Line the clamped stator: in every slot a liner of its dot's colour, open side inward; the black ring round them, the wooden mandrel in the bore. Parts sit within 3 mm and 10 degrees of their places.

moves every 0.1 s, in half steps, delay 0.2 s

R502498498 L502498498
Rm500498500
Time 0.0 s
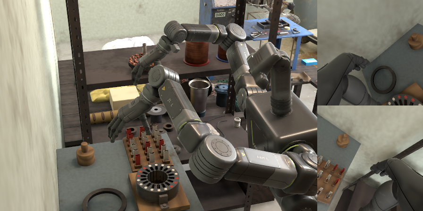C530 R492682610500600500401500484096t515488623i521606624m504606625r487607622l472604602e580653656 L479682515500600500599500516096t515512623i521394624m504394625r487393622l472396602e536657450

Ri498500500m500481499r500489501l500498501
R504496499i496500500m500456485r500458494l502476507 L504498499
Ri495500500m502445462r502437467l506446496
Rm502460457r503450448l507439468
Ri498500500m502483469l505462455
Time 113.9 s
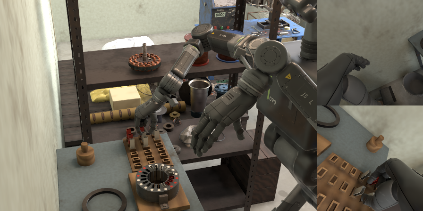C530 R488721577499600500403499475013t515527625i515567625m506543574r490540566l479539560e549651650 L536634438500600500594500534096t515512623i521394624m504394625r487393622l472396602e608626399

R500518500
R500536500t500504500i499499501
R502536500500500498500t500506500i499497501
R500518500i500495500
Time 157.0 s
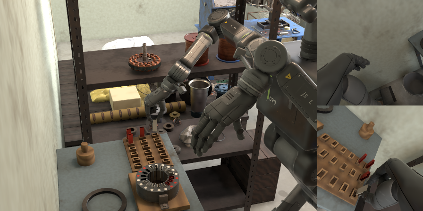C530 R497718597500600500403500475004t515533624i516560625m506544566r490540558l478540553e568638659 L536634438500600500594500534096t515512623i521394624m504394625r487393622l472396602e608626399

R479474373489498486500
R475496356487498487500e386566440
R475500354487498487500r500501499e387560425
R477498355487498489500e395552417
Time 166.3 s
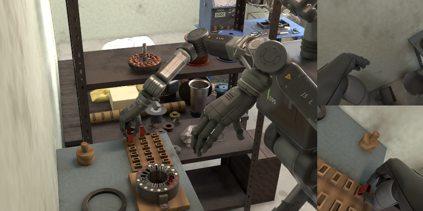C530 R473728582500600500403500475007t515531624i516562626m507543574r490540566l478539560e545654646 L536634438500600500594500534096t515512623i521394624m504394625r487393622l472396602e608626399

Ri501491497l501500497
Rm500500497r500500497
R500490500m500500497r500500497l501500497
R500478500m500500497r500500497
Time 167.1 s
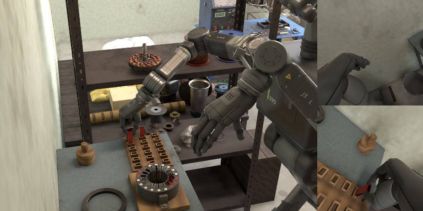C530 R473722582500600500403500475004t515533624i516560625m507544568r490540560l479539554e545653647 L536634438500600500594500534096t515512623i521394624m504394625r487393622l472396602e608626399

R513414440487512489500e473486481
R520452401484516485500e450502460
R526484373484518485500m500501498r499501499l500501499
R528498364484518485500
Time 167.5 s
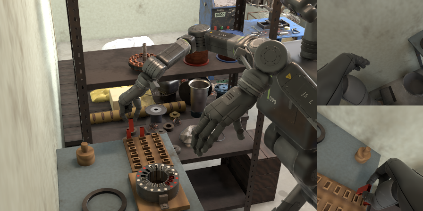C530 R475706574504600494402503481004t515533624i516560625m507544565r491541557l479540552e544650647 L536634438500600500594500534096t515512623i521394624m504394625r487393622l472396602e608626399

R528500371483516488500
R528500381483516489500r500502499l500501499
R525498394486514491500e453520431
R523498404486514491500e461516435
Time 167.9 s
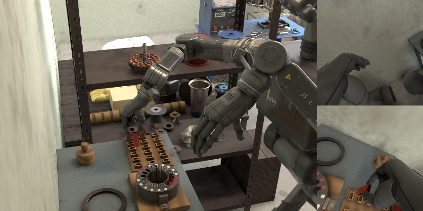C530 R480705548512597481401511492005t515533624i516560625m507545563r490541557l478541551e531654634 L536634438500600500594500534096t515512623i521394624m504394625r487393622l472396602e608626399

R520502417488512492500e468516442
R519510430488510494500e476520450
R514516445491508496500
R511520460493506497500
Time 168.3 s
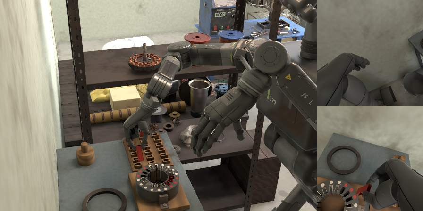C530 R484705529516595472401516500005t515533624i516560625m507545563r490543556l478542551e523658621 L536634438500600500594500534096t515512623i521394624m504394625r487393622l472396602e608626399

R508518473495504497500
R505516485
R503508493
hold
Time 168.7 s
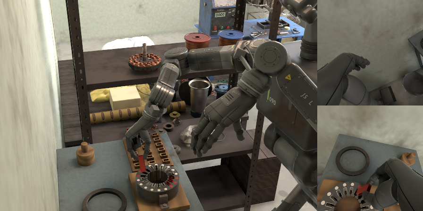C530 R486709521517593467402519503005t515533624i516560625m507545563r490543556l478542551e521662614 L536634438500600500594500534096t515512623i521394624m504394625r487393622l472396602e608626399

hold
R502498502
hold
hold
R503498503
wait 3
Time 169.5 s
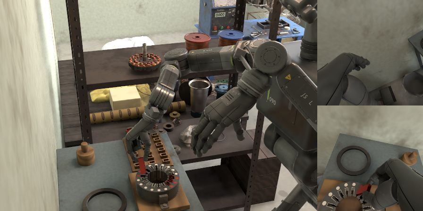C530 R486710520517593467402519503005t515533624i516560625m507545563r490543556l478542551e521663613 L536634438500600500594500534096t515512623i521394624m504394625r487393622l472396602e608626399

R500506502496500499500
R500512502494498499500
R500512502
R500506502
R501504504
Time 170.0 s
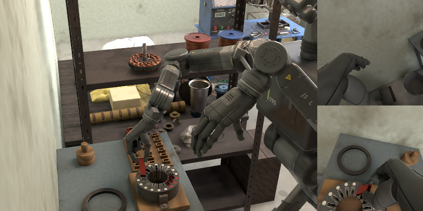C530 R486712520518592465402520502005t515533624i516560625m507545563r490543556l478542551e521664614 L536634438500600500594500534096t515512623i521394624m504394625r487393622l472396602e608626399

R499502506
R497502507
R498500502504502501500
R506500490520504508500
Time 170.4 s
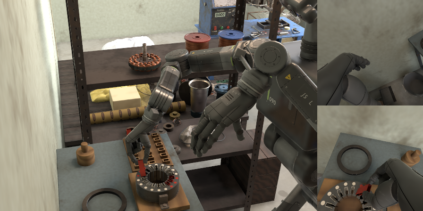C530 R486713521518592465402519501005t515533624i516560625m507545563r490543556l478542551e522664615 L536634438500600500594500534096t515512623i521394624m504394625r487393622l472396602e608626399

R513498476537504518500
R519498467547504524500
R519500467547504524500e471490398
R514500480531502518500e482488432
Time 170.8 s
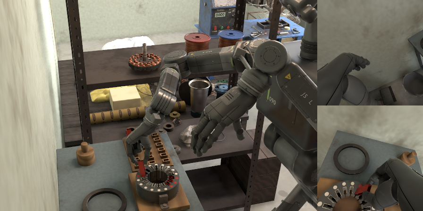C530 R486714520512596476401514505005t515533624i516561625m507545563r490543556l478542551e519664608 L536634438500600500594500534096t515512623i521394624m504394625r487393622l472396602e608626399

R507498494
hold
hold
hold
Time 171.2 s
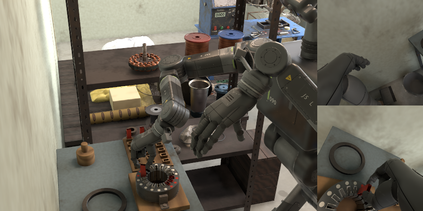C530 R488714516500600498400500509005t515533624i516561625m507545563r490543556l478542551e515662595 L536634437500600500594500534096t515512623i521394624m504394625r487393622l472396602e608626399

R500510500
R502524500
R502534502
R500534502t500506498i501493498
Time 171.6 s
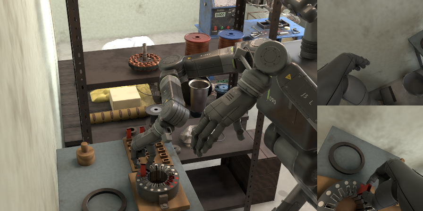C530 R488715516500600497400500508005t515533624i516561625m507545563r490543556l478542551e515663595 L536634438500600500594500534096t515512623i521394624m504394625r487393622l472396602e608626399

R500526502t500502500i500498500
R502516502t500499500i500501500
Rt500499500i500501500
Rt500498500i500502500
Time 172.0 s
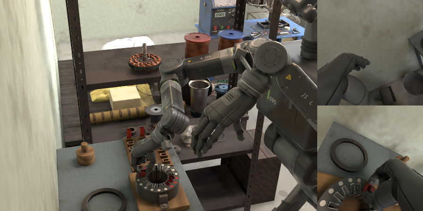C530 R488721516500600497400501508006t515532624i515561625m507545563r490543556l478542551e516666595 L536634437500600500594500534096t515512623i521394624m504394625r487393622l472396602e608626399

R500498502t500498500i500502500
Rt500498500i500502500
Rt500498500i500502500m500500502r500499502l500499501
Rt500498500i500502500m500499507r500498506l501498505
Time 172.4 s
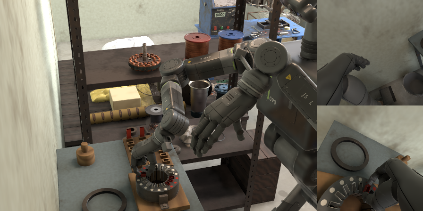C530 R488722516500600497400500508009t515530624i515563625m507545563r490543556l478542551e516667594 L536634437500600500594500534096t515512623i521394624m504394625r487393622l472396602e608626399

R501496504m499498508r500499504l500499504
R501482504m499499505r500499503l500499503
R502466508m500499503r500500502l500500502
R500456535500494500500t500499500i499501500m500500502
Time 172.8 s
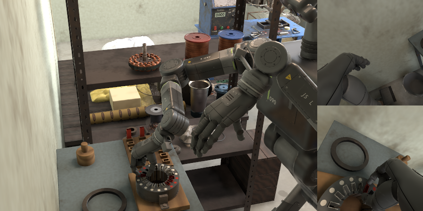C530 R488722516500600497400500508012t515528624i515566625m507543569r490541560l478540554e516667595 L536634437500600500594500534096t515512623i521394624m504394625r487393622l472396602e608626399

R498460572502490500500m500500502r500500502l501500502e508466578
R495472612502486500500m500501502r500500502e525464617
R494488635500482500500r500500502l500500502e546466639
R493496649500482500500m500501502r500500502l500500502
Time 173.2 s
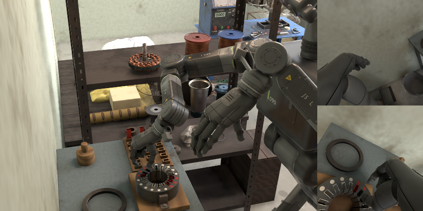C530 R488715522500600498400500505013t515527624i515567625m506543572r490541562l478540556e517662602 L536634437500600500594500534096t515512623i521394624m504394625r487393622l472396602e608626399

R494500651502482500500
R493498647502482502500r500499501
R494498643502482502500r500499501
R493498633500484500500
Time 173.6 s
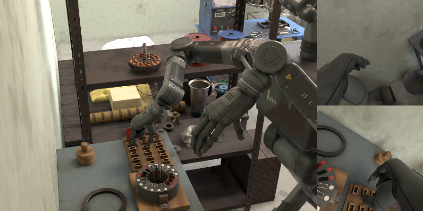C530 R486714550500600499400500493013t515527624i515567625m507544574r490541565l478540559e529656630 L536634438500600500594500534096t515512623i521394624m504394625r487393622l472396602e608626399

R495500622500486500500
R493506606500488500500
R496516589502490500500
R497526568502492500500
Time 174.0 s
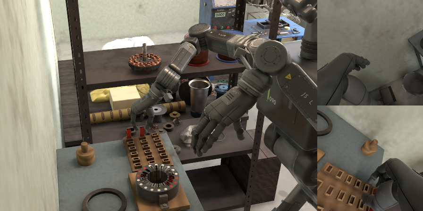C530 R485714577500600499402500482013t515527624i515567625m507544574r490540566l478540559e548649649 L536634438500600500594500534096t515512623i521394624m504394625r487393622l472396602e608626399

R499530548500494502500
R498524529
R498516517
R500508508
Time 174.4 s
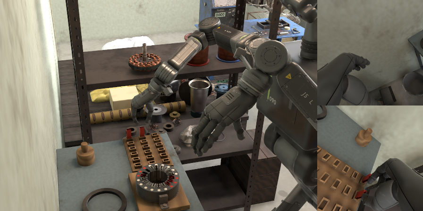C530 R484719592500600500403500476013t515527624i515567625m507544574r490540566l478540559e557645655 L536634438500600500594500534096t515512623i521394624m504394625r487393622l472396602e608626399

hold
hold
hold
hold
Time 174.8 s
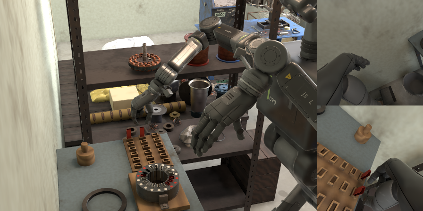C530 R484721595499600500403499475013t515527624i515567625m507544574r490540566l478540559e558645655 L536634438500600500594500534096t515512623i521394624m504394625r487393622l472396602e608626399

hold
R499498494
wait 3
R502518500
R502536500t500501501i500497500
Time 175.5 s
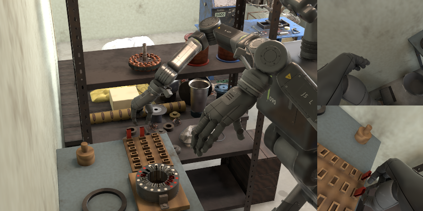C530 R484721594499600500403499475013t515527624i515567625m507544574r490540566l478540559e557645655 L536634438500600500594500534096t515512623i521394624m504394625r487393622l472396602e608626399

R502536500t500503500i500495500
R500520500t500504500
R502508498t500502500i500498500
Rt501506499i501495499m500500499r500500499l501500499
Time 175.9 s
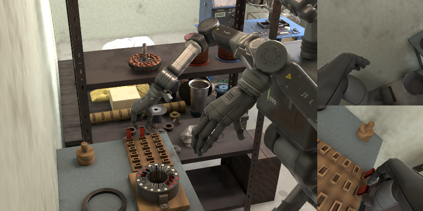C530 R484727594499600500403499475011t515528624i515565625m507544574r490540566l478540559e556647654 L536634438500600500594500534096t515512623i521394624m504394625r487393622l472396602e608626399

Rt500502500i500498500m499500500r500500501l501500501
Rt500503499i500496499r500501500
R500498500t500506498i501492497m500500497r500501498l500500498
R500490500t501508498i502490497r500500497
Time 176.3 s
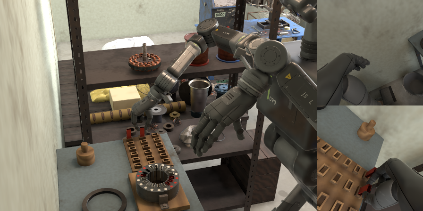C530 R484728594499600500403499475006t515532624i515562625m506544574r490540566l479540559e556647654 L536634438500600500594500534096t515512623i521394624m504394625r487393622l472396602e608626399

R500476500t501509498m500500497r500500497
R502452500m500500497r500500497l501500498
R502426500i501493498m500500497r500500497l501501498
R501406485497506497500m500500497r500500497l501501498
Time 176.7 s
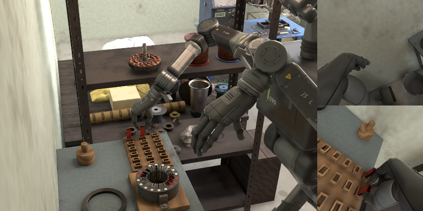C530 R484726594499600500403499476005t515532624i516560625m506544571r490540563l479540557e556646654 L536634438500600500594500534096t515512623i521394624m504394625r487393622l472396602e608626399

R502400465494516491500m500500497r500500497l500500498
R506422427489526488500
R507458388485534487500m500500497r500501497l500500498e425516460
R510488362483536488500
